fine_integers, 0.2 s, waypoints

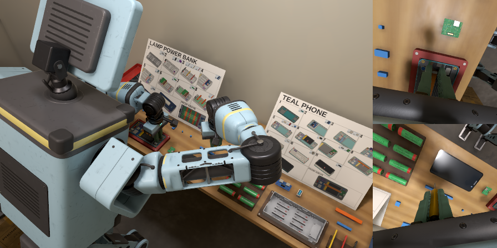R 427 -289 138, 1 1 -100, -65 76 0, 13. L 398 -19 25, 0 0 -100, -100 0 0, 13. Base. Camera -218 -632 1075, 54 40 -75, 59 -81 -1
42741,-28920,13832,-10868,29382,37,1321,39837,-1936,2513,-22207,22165,-34,1309,0,0,0

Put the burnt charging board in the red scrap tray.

42750,-28912,13841,-10871,29383,36,6,39782,-1868,2316,-22207,22161,-7,1009,4,11,3
